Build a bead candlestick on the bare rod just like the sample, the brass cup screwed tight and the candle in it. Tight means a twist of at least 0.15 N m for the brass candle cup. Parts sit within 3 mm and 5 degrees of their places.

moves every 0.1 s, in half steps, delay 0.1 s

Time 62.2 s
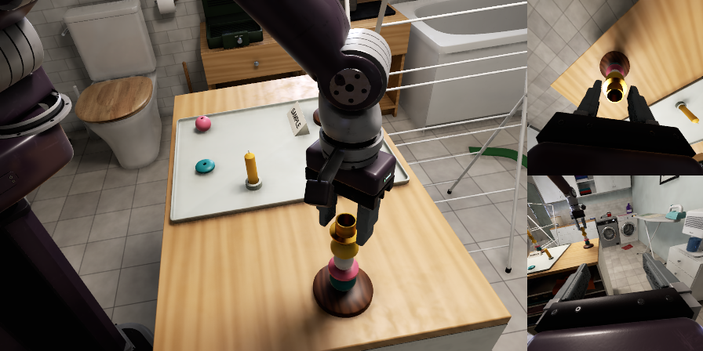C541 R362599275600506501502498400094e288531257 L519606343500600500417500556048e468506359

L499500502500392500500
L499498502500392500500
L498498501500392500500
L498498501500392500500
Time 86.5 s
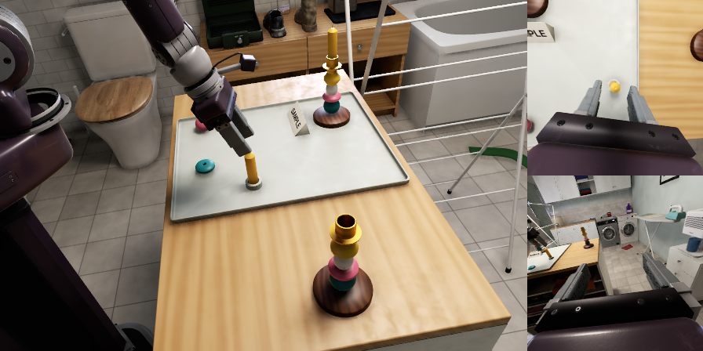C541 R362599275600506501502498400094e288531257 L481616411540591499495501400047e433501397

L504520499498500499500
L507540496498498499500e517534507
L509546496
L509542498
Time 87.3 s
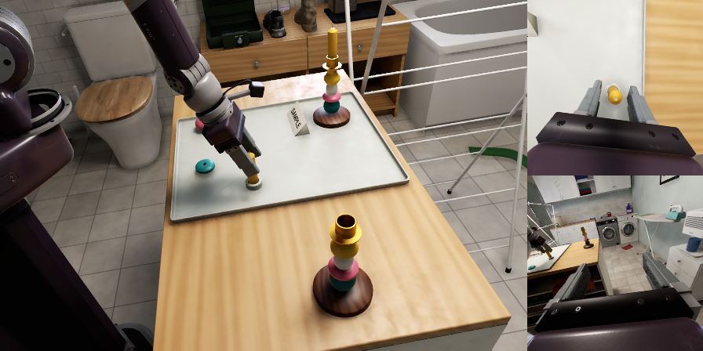C541 R362599275600506501502498400094e288531257 L484630410540591498495500400047e439513399

hold
hold
hold
L501500502498500499460
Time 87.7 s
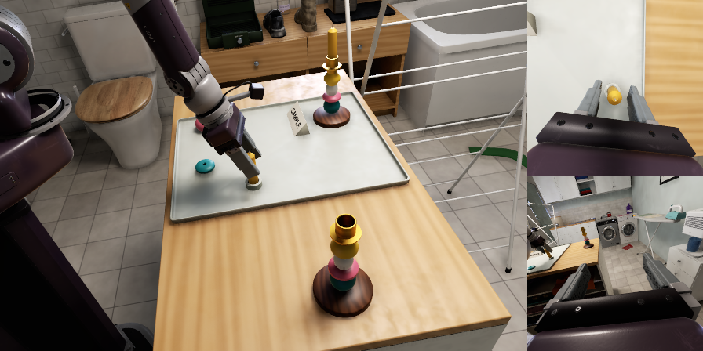C541 R362599275600506501502498400094e288531257 L484630410541591498496500400047e438513399

L501500502498500499460
L500500500500500500474
hold
L501484498500502500500
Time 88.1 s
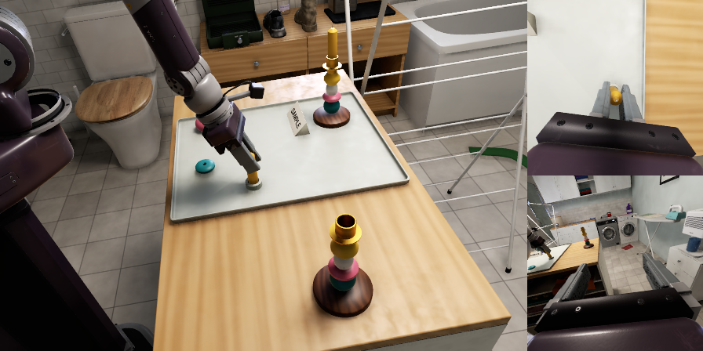C541 R362599275600506501502498400094e288531257 L484630410541591498496500400020e439513399

L502456499500504500500
L510432486500510500500
L518416466500516500500
L529418442500522500500
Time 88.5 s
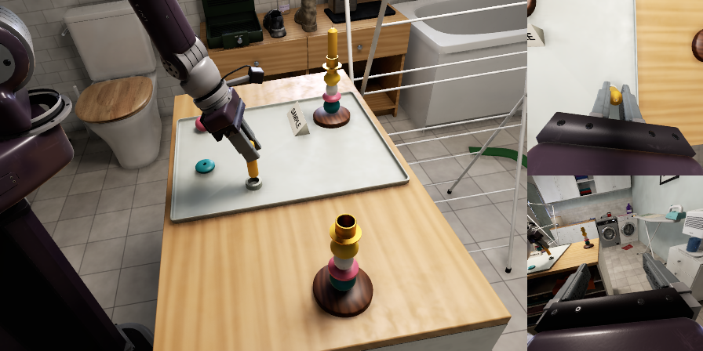C541 R362599275600506501501498400094e288531257 L485619408541591496491500400020e438506398

L539434422498526501500
L545448409498528501500
L546452405498528499500
L547452403498528499500
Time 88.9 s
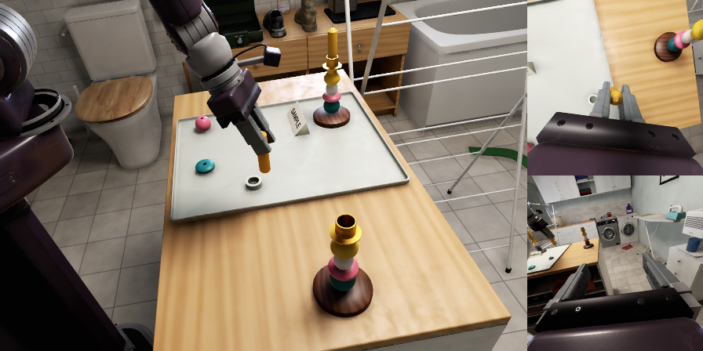C541 R362599275600506501501498400094e288531258 L493605391539591489472500404020e441492391

L547452403498528499500
L547454403498528499500
L547452403498528499500
L546452405498528499500
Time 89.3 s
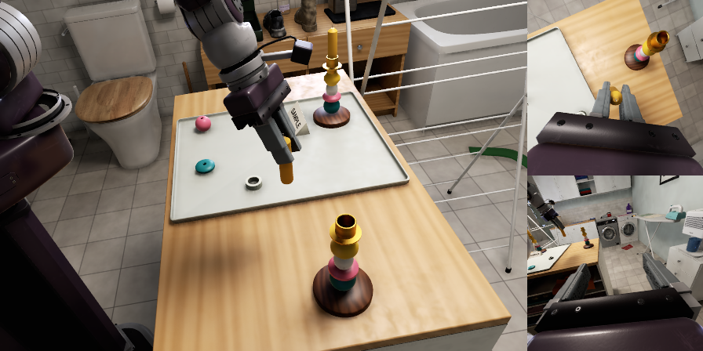C541 R362599275600506501501498400094e288531258 L503595371536591481454500411020e447484382

L546452405498528499500
L542454414498526499500
L532462432498520499500
L519474457498512499500
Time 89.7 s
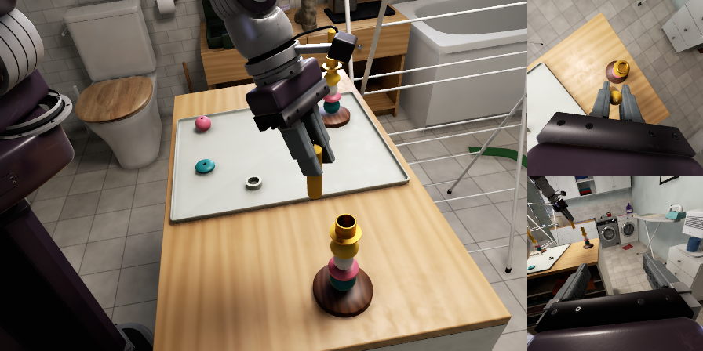C541 R362599275600506501501498400094e288531258 L512586352532591475438500422020e450481374

L507488481498506499500
L503496497
hold
hold
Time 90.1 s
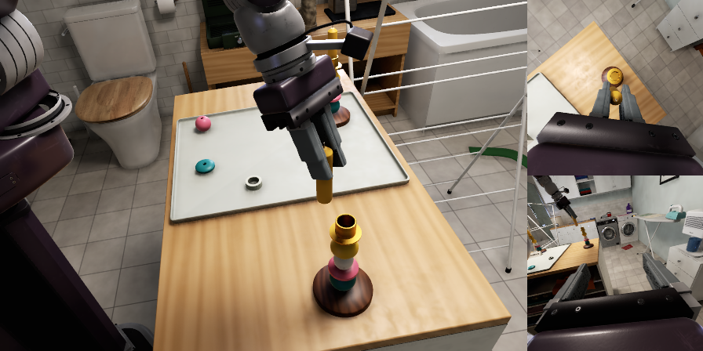C541 R362599275600506501502498400094e288531257 L514584348531591473434500424020e450482372

hold
hold
L498498501
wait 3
L512502489
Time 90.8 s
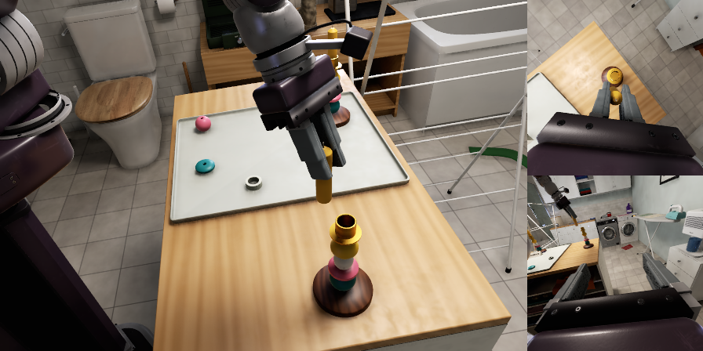C541 R362599275600506501502498400094e288531257 L514584348531591473435500424020e450481372

L526508476
L531512472500502500500
L528514475
L517516486500500500500
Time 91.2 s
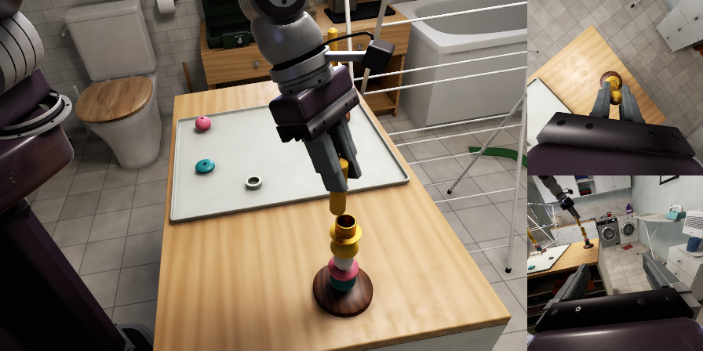C541 R362599275600506501501498400094e288531258 L519586344530591473434500425020e453484370

L506518495
L499518502
L499518502
L498518501
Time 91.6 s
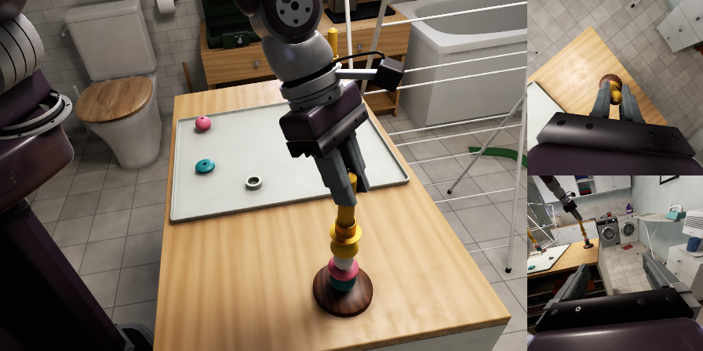C541 R362599275600506501502498400094e288531257 L520590342530591473434499425020e457488368

L498516501
L497516503
L499514504
L499508504
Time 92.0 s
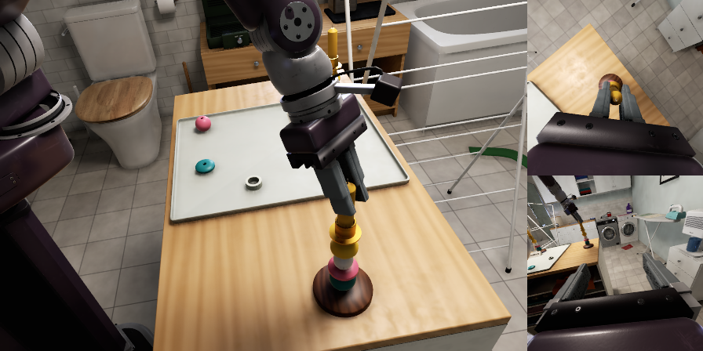C541 R362599275600506501502498400094e288531257 L520594342530591473434500425020e459490367

hold
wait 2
L498502501
L498498501499500502518
hold
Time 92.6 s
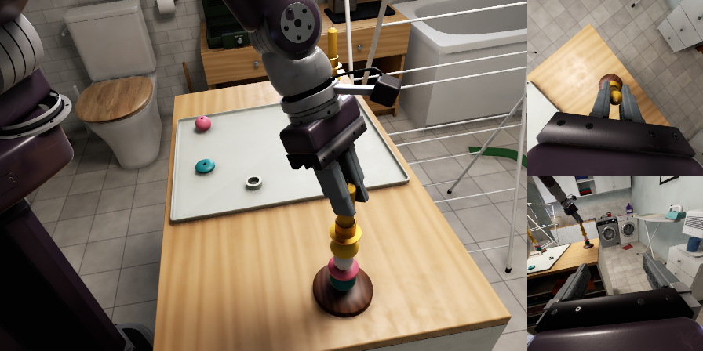C541 R362599275600506501502498400094e288531257 L520594342531591473434500425020e459490367

L501496502500500500500
L499498502
L497496503
L483482514
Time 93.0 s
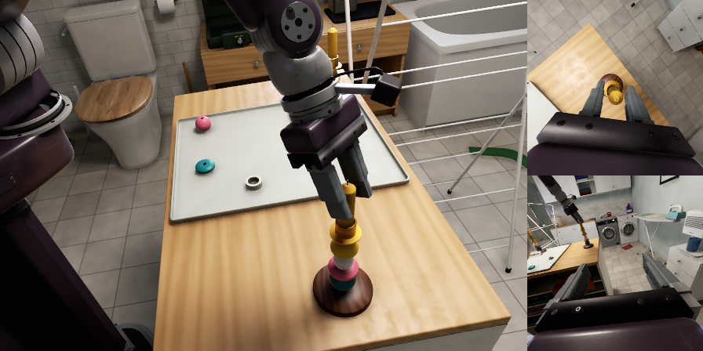C541 R362599275600506501502498400094e288531257 L520594342530591473434499425038e459490368

L467466528
L446454536
L426450539
L412456531
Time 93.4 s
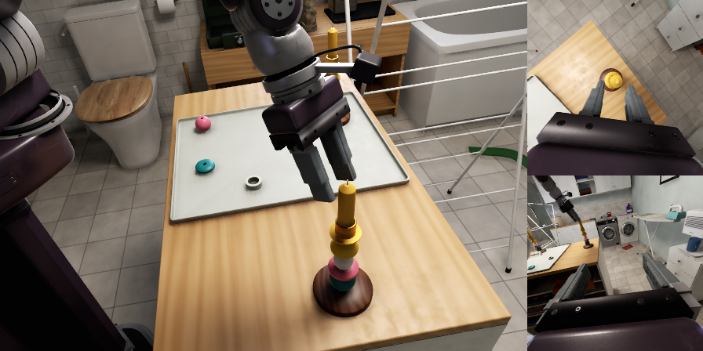C541 R362599275600506501502498400094e288531257 L514588347530591473434499425038e452483371

L407466521
L420480510
L441490504
L468498503
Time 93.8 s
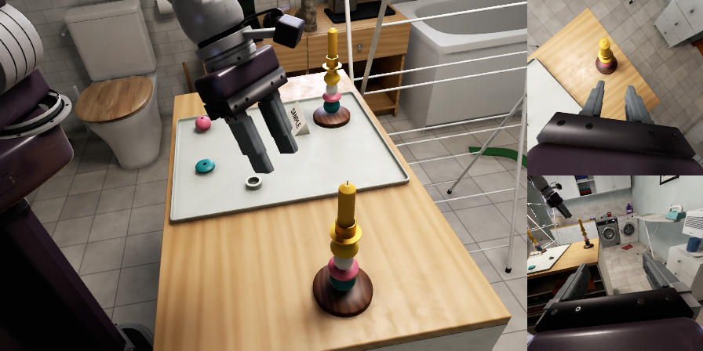C541 R362599275600506501502498400094e288531257 L496580351531591473434500424038e437474374

hold
L499502502
hold
hold
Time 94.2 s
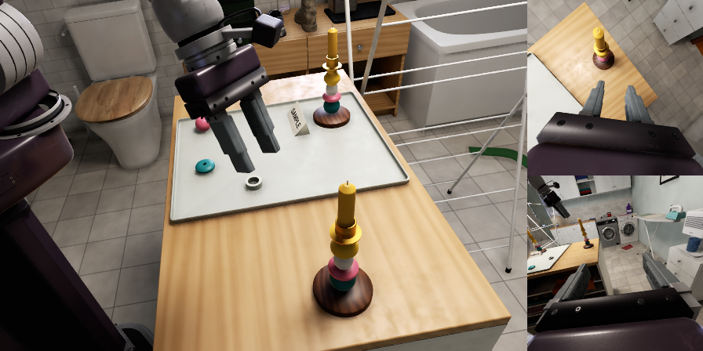C541 R362599275600506501502498400094e288531257 L492580351530591473434499425038e434473374

hold
hold
hold
hold
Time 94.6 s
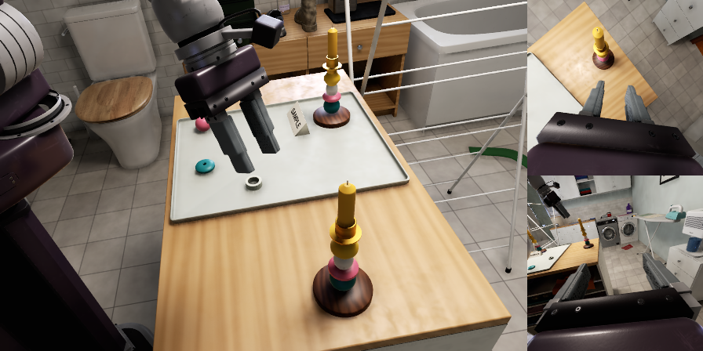C541 R362599275600506501502498400094e288531257 L491580351530591473434499425038e434473374

hold
hold
hold
hold
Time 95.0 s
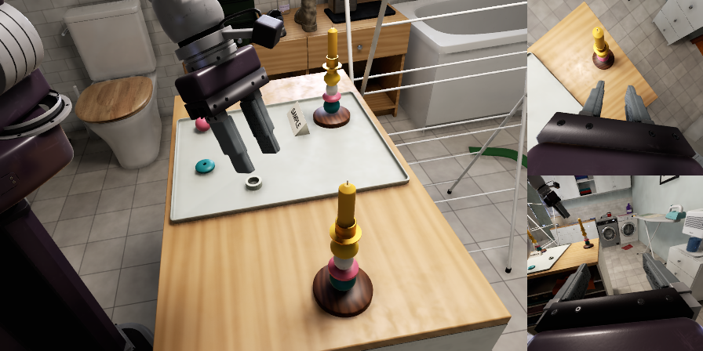C541 R362599275600506501502498400094e288531257 L492580351530591473434499425038e434473374

done
